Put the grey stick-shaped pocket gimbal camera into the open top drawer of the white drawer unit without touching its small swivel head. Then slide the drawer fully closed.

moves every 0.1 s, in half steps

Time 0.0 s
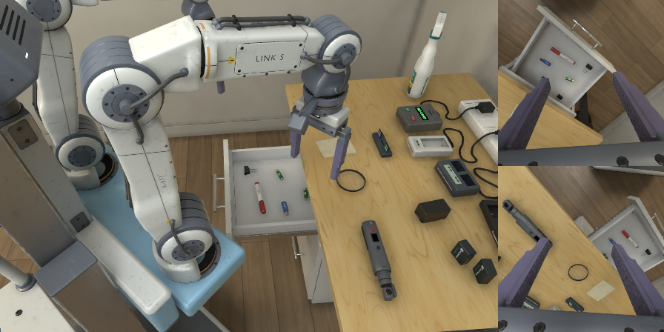C547 R527632369500600500425500566080e458565344 L469639449500600500425500566080e405566414

hold
R508508496500496500500
R520522490500490500500
R540544479500480500500
R562566471500470500500
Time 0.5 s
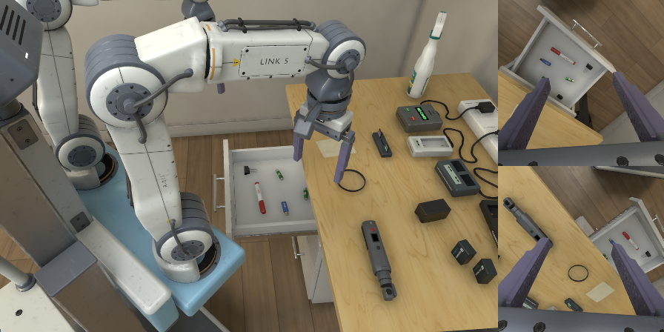C547 R529635368500600500422500563080e460565345 L469639449500600500425500566080e405566414

R577584462500462500500
R587594456500456500500
R592600454501454498500
R593602452501454498500
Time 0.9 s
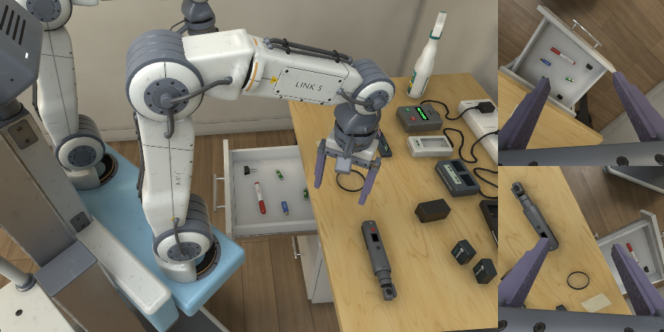C547 R542648362499600500411499545080e473566348 L469639449500600500425500566080e405566414

R595602452499452497500
R595602452499452497500
R592600454499454497500
R590598455501456498500
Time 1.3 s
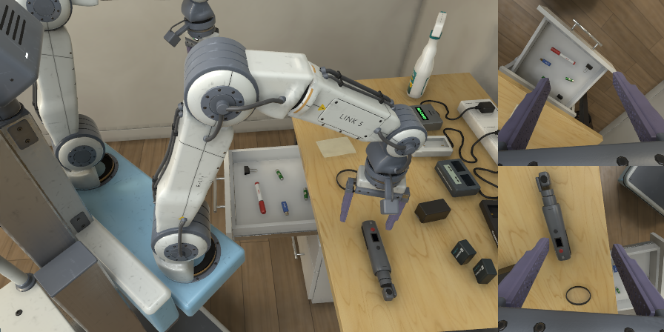C547 R556664355500600500402500521080e490570349 L469639449500600500425500566080e405566414

R578586460500460500500
R565568468498468499500
R543546478499478497500
R525524489499488497500
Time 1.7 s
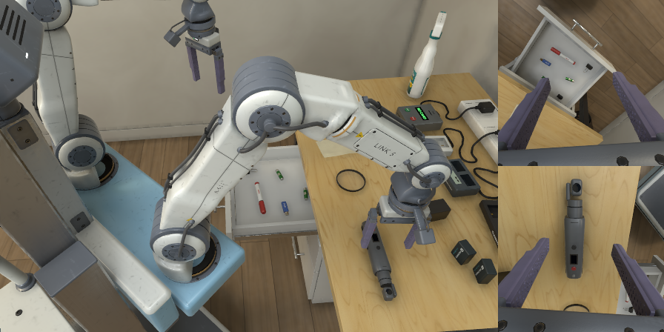C547 R567676349499600500400499502080e504576347 L469639449500600500425500566080e405566414

R510510495
hold
hold
hold
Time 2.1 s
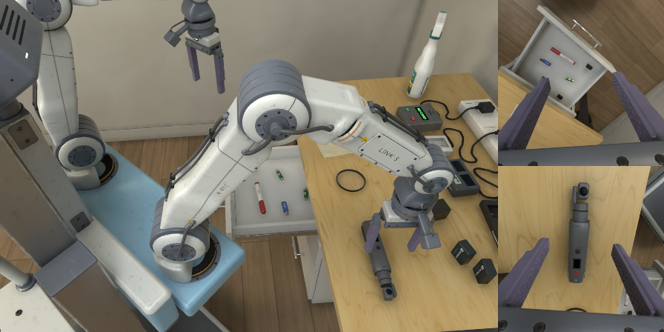C547 R569677349500600500400500500080e505577347 L469639449500600500425500566080e405566414

R501512511500500500494
R502526521500498500483
R502548539
R501562549500496500495
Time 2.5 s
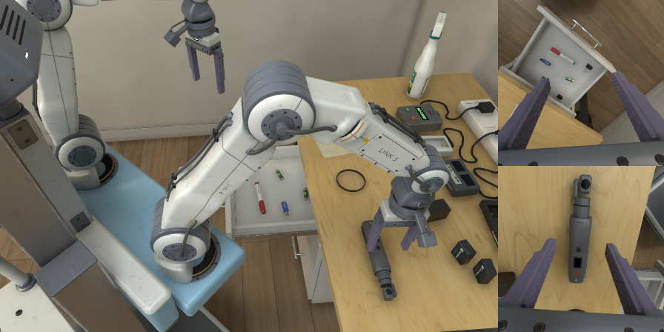C547 R569682352500600500400500499058e507578348 L469639449500600500425500566080e405566414

R502572547
R502576540
R500574525
R500568513500500500492
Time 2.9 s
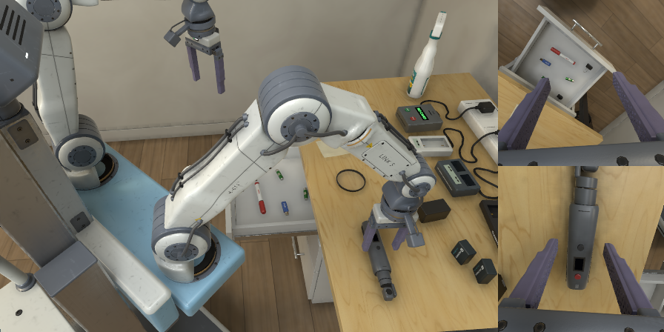C547 R569693358500600500400500498050e512582352 L469639449500600500425500566080e405566414

R501560504
R499550502
R500534500
hold
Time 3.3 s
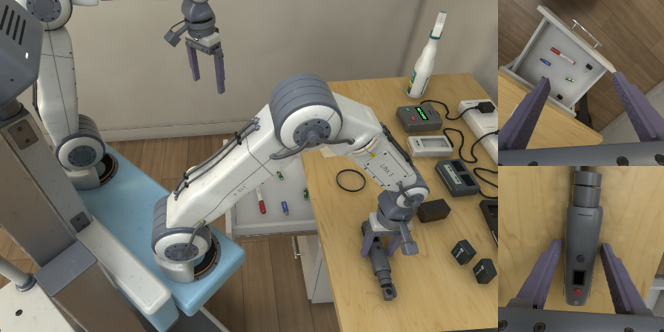C547 R569701358500600500400500498050e517586352 L469639449500600500425500566080e405566414

R500506500
hold
hold
R500500500500500500460
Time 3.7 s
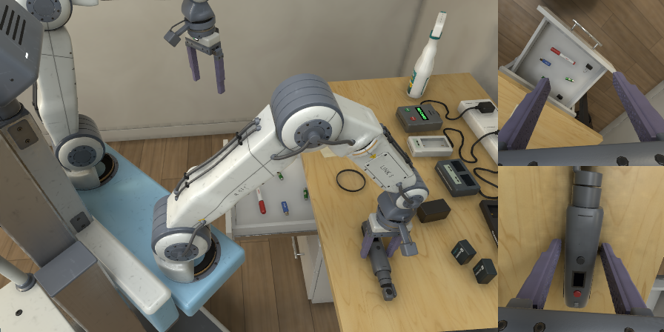C547 R569701358500600500400500498048e517586353 L469639449500600500425500566080e405566414

R500500500500500500460
R500500500500500500465
hold
R500496500 L497500501
R500480500 L489500515500494500500
R500458500 L475500532500486500500
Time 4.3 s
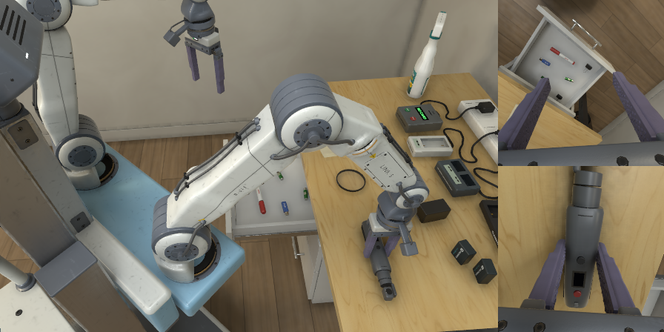C547 R569700358500600500400500498035e517586352 L469639450500600500424500565080e405566414

R499430502 L460500552500478500500
R496410507 L452500565500472500500
R484402524500498500500 L446500571500470500500
R467406544 L443500574500470500500
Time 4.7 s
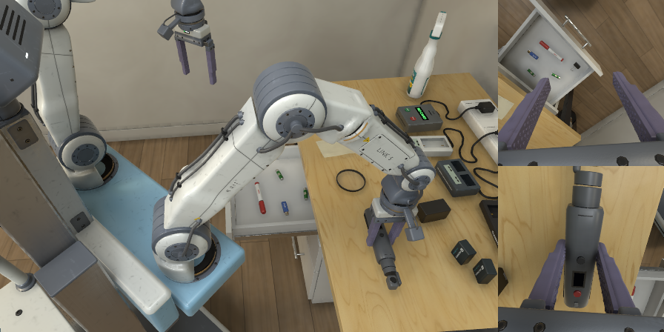C547 R568687360500600500400500498035e511581352 L462639459500600500416500554080e404566415

R448430572500496500500 L439500573500470500500
R431456593 L438500570500468500500
R421478609502496501500 L433500567502468501500
R416490614502496501500 L429500564502468501500
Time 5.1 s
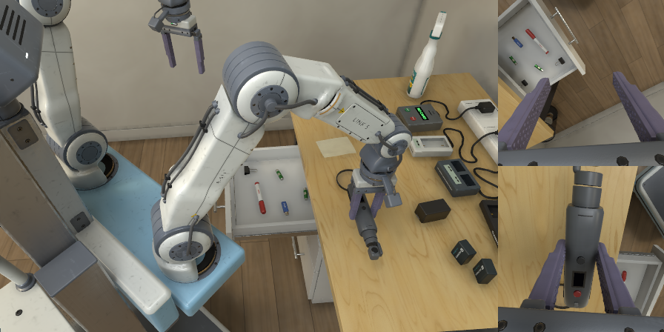C547 R558680374501600500400501496035e501575356 L452639470501600500408501539080e402566417

R414496618502496501500 L426498561502468501500
R414498618500496500500 L425498558500468500500
R414500618500496500500 L424500556499468502500
R414498618502496501500 L422500553499468502500
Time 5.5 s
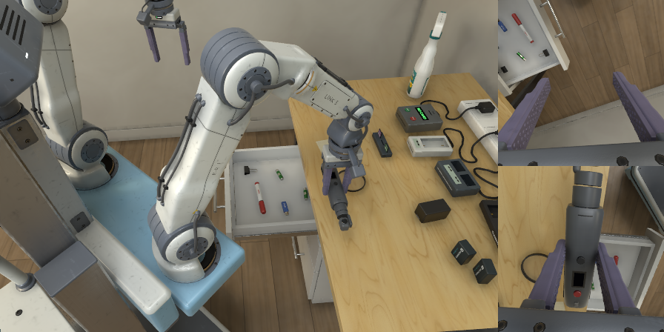C547 R545680393501600499400501494035e494573363 L440639479501600500403501523080e400566418

R414500618501496503500 L420500548499468502500
R414500620501496503500 L417500543502470501500
R416502620499496502500 L414500540502470501500
R416506620500496500500 L413500535502470501500
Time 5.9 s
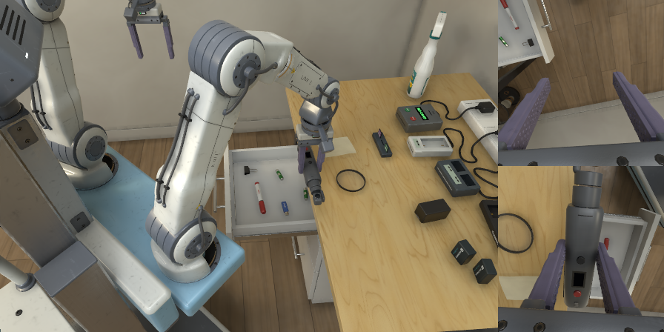C547 R532680411500600499400500492035e489573370 L428639486500600500400500506080e399566419

R420514619502496501500 L412500533500468500500
R422522620502496501500 L411500530500468500500
R428534620502496501500 L409500528499468502500
R431548619502496501500 L409500523499468502500
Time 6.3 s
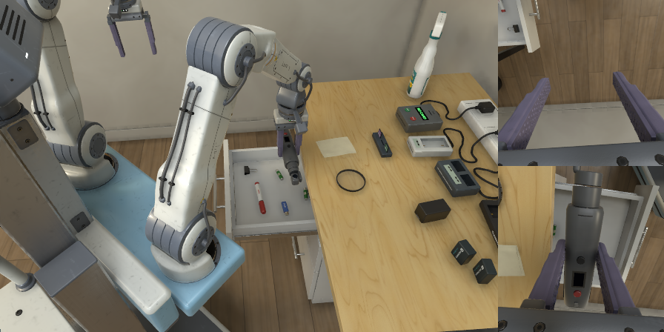C547 R520684430500600500401500490035e487576379 L414639491501600500401501489080e397566420

R438562615500496500500 L407500517499468502500
R446574611500496500500 L406500512500468500500
R456586606500496500500 L405500510500468500500
R464596600 L407500508502470501500
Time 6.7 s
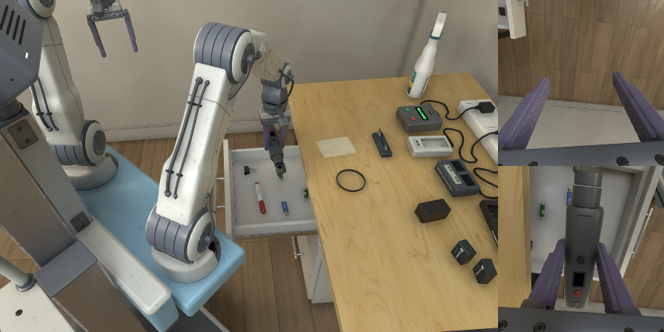C547 R512696447500600499401500488035e486584394 L399639493501600500404501472080e394566420

R473606592502498501500 L416500507501472503500
R481614586502498501500 L429500505499476502500
R487620580 L451498503
R494624573502498501500
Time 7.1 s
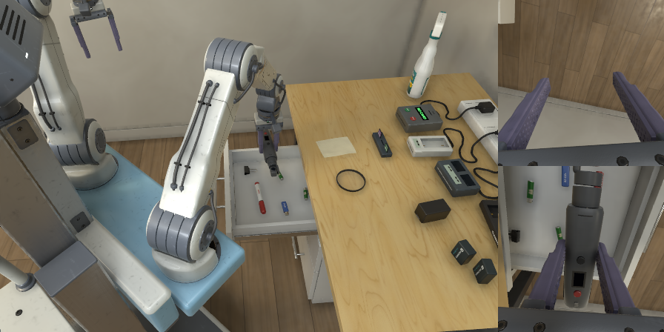C547 R509713460500600499401500487035e488599408 L389639494500600500408500461080e393566421

R495622568
R499616563
R498598552 L500500500
R500574540
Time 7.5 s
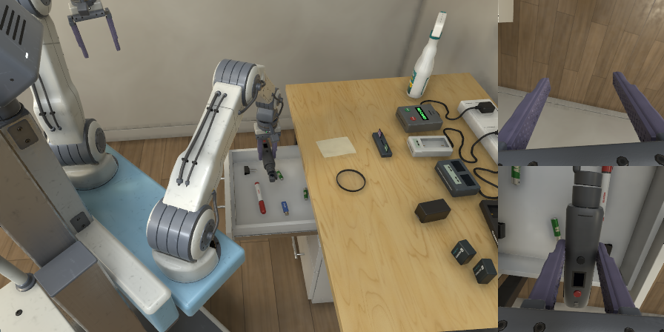C547 R508731470500600500401500486035e489616418 L388639494500600500408500460080e392566421

R498546525501498498500
R500522513
hold
R500500500500500500500
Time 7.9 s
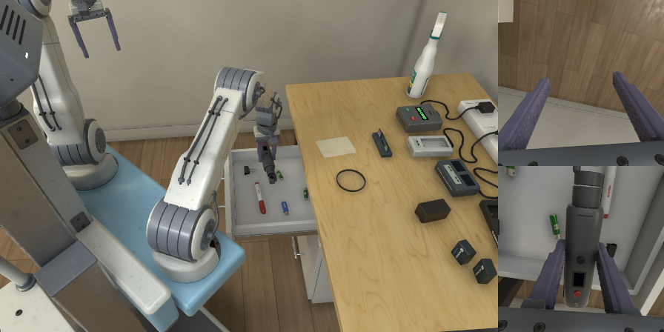C547 R508735472500600500401500486035e489623420 L388639494500600500408500460080e392566421

hold
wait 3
R500518500
R500538500
R500568500
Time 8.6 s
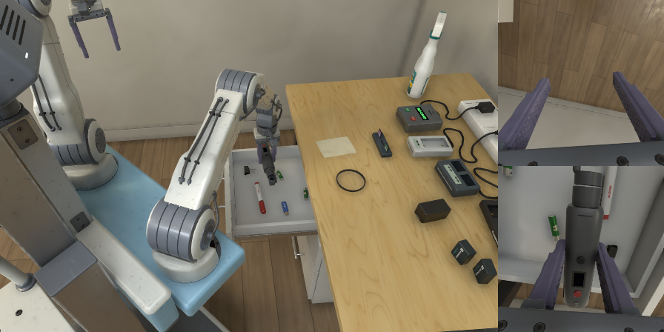C547 R508738472500600500401500486035e490624421 L388639494500600500408500460080e392566421

R500586500
R500592500
R500586500
R500572500
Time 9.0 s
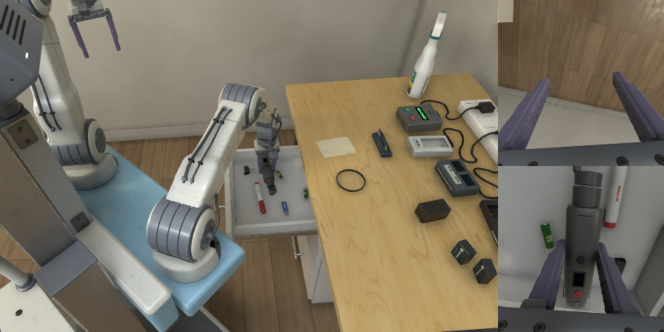C547 R508752472500600500401500486035e490635423 L388639494500600500408500460080e392566421

R500560500
R500546500
R500532500
R500518500
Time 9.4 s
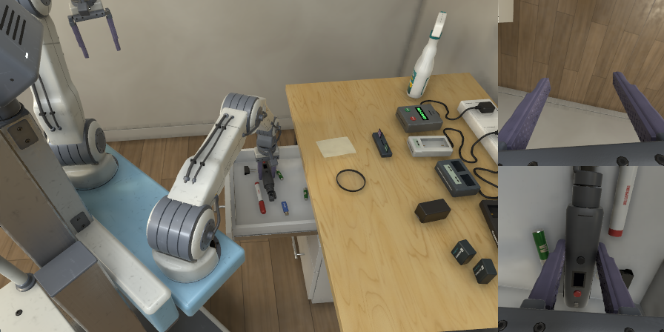C547 R508760472500600500401500486035e491643424 L388639494500600500408500460080e392566421

hold
hold
hold
R500504500500500500514
hold
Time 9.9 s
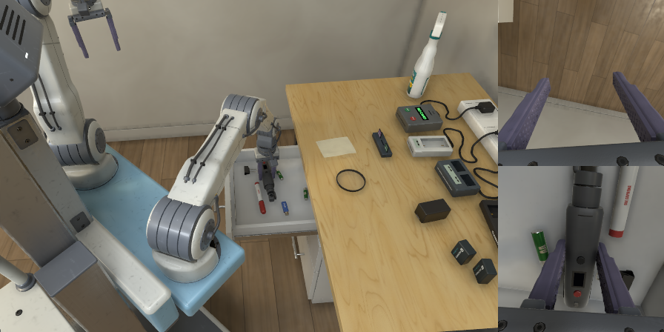C547 R508760472500600500401500486043e491644424 L388639494500600500408500460080e392566421

hold
hold
R500496500
R500478500
R500454500
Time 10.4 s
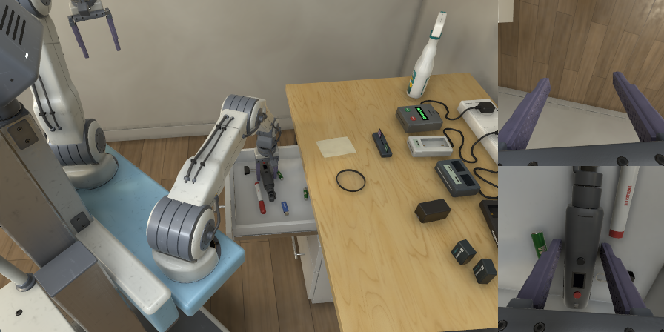C547 R508760472500600500401500486049e491644424 L388639494500600500408500460080e392566421

R496424499498500499500
R489400496495500496500
R475382494488502492500
R458374487483502486497
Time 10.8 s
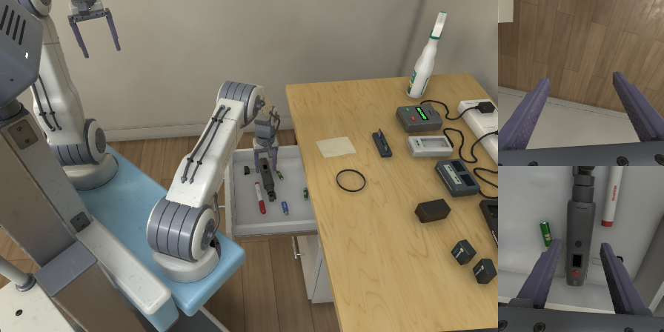C547 R507746472502600498401501486049e489632423 L388639494500600500408500460080e392566421

R433392474478504476500
R408418460475506467500
R390452450475506459500
R381472445479506453496
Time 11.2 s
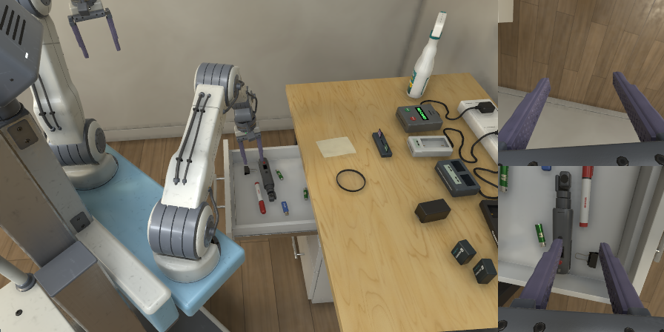C547 R495732467516598486402514487046e475620423 L388639494500600500408500460080e392566421

R377484444484504451500
R377490444493502450500
R380490447502500448500
R385492453510498449497
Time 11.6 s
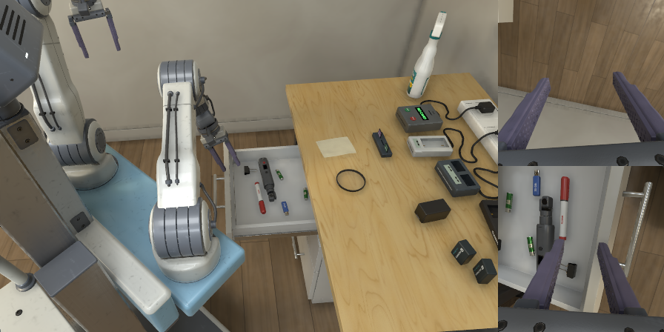C547 R476730458541589479409539487042e455618423 L388639494500600500408500460080e392566421

R392496457516496450500
R399508462520494452500
R417540472525492455500
R436574482528490458500
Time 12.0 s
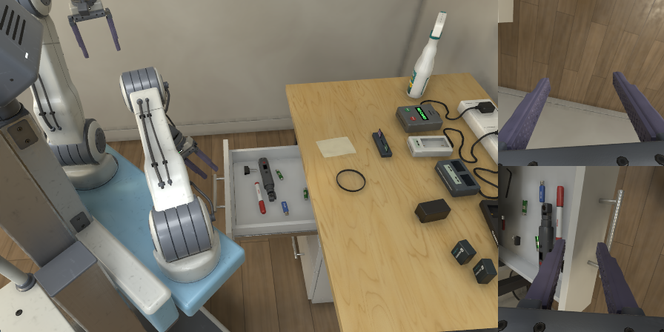C547 R460731452564576489423563489039e434622420 L388639494500600500408500460080e392566421

R467602492529490467500
R494612498525490474500
R520602502518492483500
R539586504511496491500
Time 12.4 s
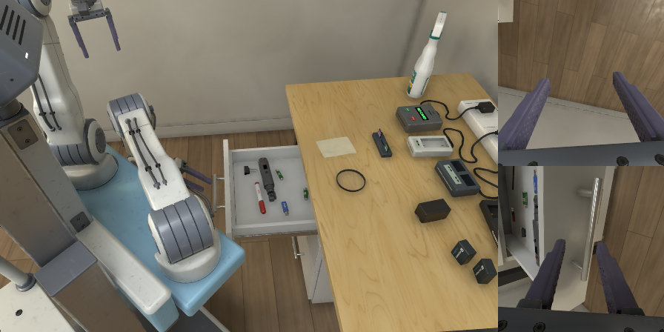C547 R457747451576565502435576495039e425640419 L388639494500600500408500460080e392566421

R547564504
R547548502
R533532502
hold
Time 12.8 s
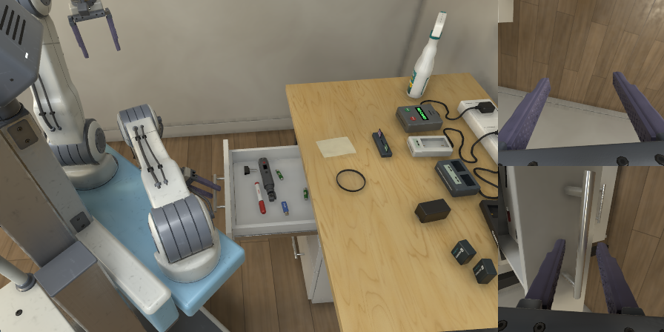C547 R463755452577564504436577496039e428648421 L388639494500600500408500460080e392566421

hold
hold
hold
R500500500500498500461
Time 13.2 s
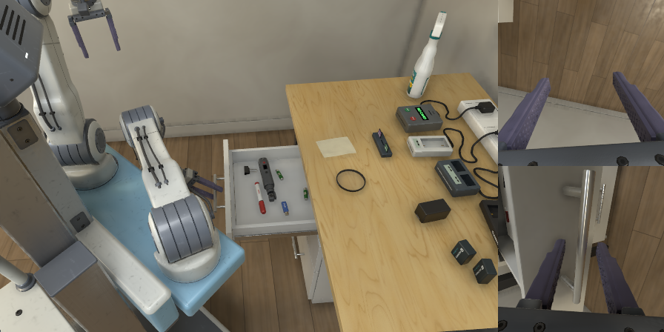C547 R464756452577564504436577496039e428649421 L388639494500600500408500460080e392566421

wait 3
R500498500500500500500
hold
R502498501
R504498499
R510498501
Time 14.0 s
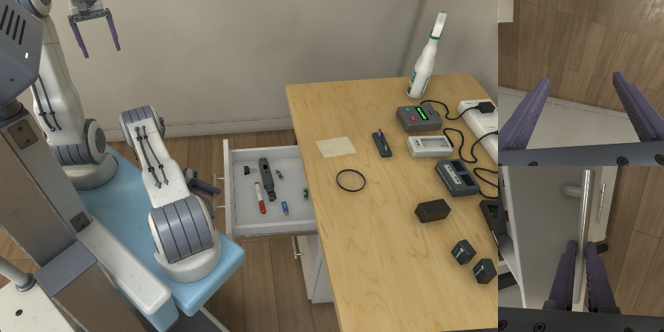C547 R464756452576564504436577496012e428649421 L388639494500600500408500460080e392566421

R516498501
R527498502
R535498503
R546498502
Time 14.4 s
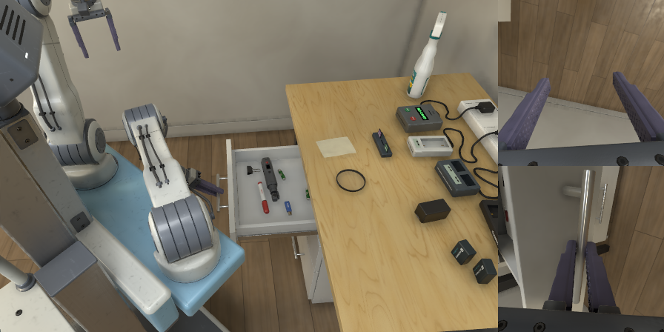C547 R468756452576564505436576496012e430648422 L388639494500600500408500460080e392566421

R554498502
R562498503
R570498503
R580498505
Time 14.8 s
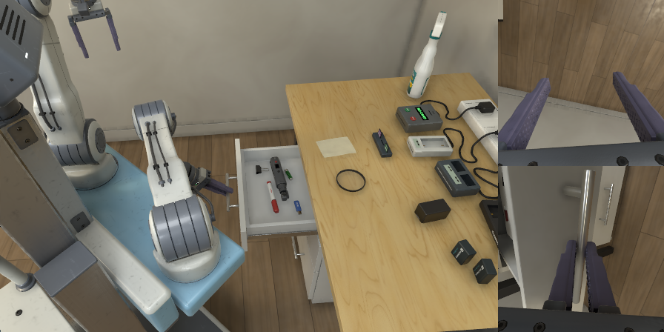C547 R477756453576565505436576496012e436647424 L388639494500600500408500460080e392566421

R589498505
R597498506
R605498506
R613498507
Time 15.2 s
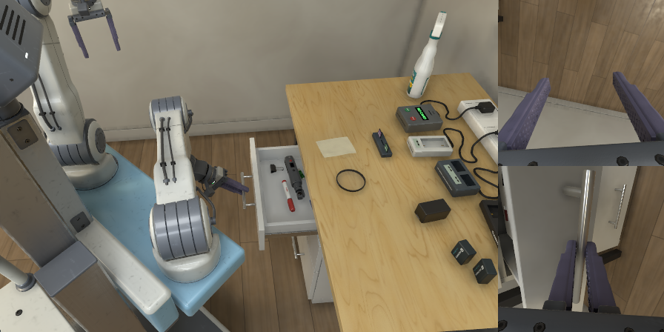C547 R491756454576565505435576496012e446646427 L388639494500600500408500460080e392566421

R620498506
R622498505
R620498506
R614498505
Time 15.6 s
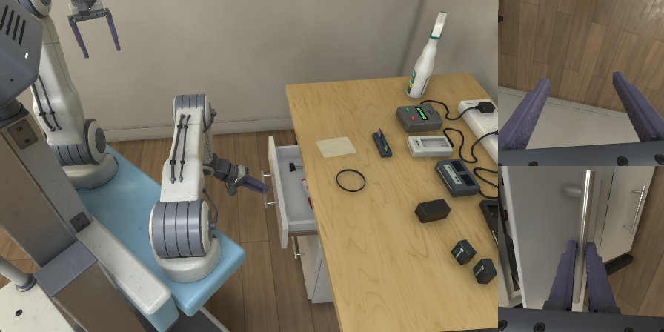C547 R510756455576565505435576496012e460645429 L388639494500600500408500460080e392566421

R608498505
R599498504
R591498504
R581498503
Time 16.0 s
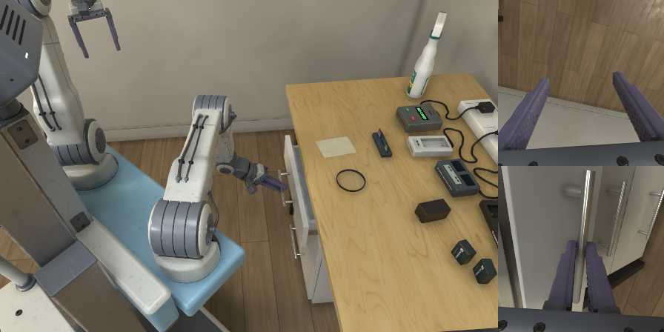C547 R525756456576565505435576496012e472646428 L388639494500600500408500460080e392566421

R573498502
R565498502
R556498501
R546498500
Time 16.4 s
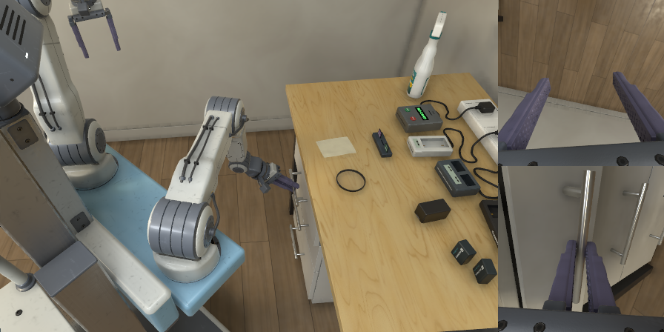C547 R535757456576565505435576496012e480647427 L388639494500600500408500460080e392566421

R537496501
R527496500
R513498498
R507496498
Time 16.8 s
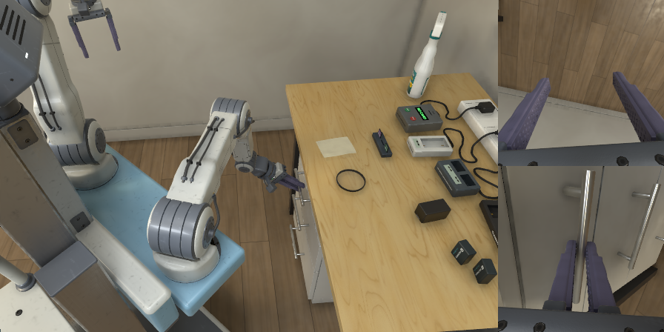C547 R539757457576565505436576496012e483647426 L388639494500600500408500460080e392566421

hold
hold
hold
hold
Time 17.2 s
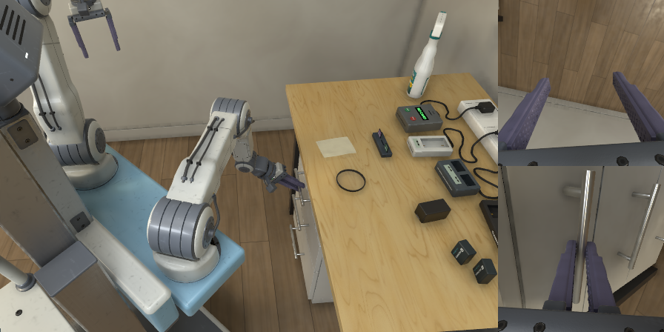C547 R539757457576565505435576496012e483647426 L388639494500600500408500460080e392566421

hold
hold
hold
hold
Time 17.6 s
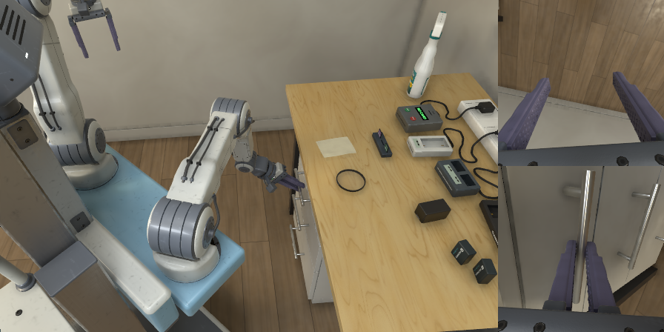C547 R539757457576565505435576496012e483647426 L388639494500600500408500460080e392566421

hold
hold
R507496498501502498527
hold
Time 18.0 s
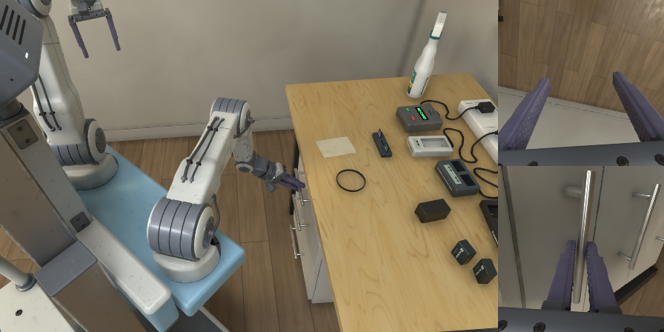C547 R540756456577564505436577497029e483647426 L388639494500600500408500460080e392566421

hold
hold
hold
R485492500
R471480499500500500513
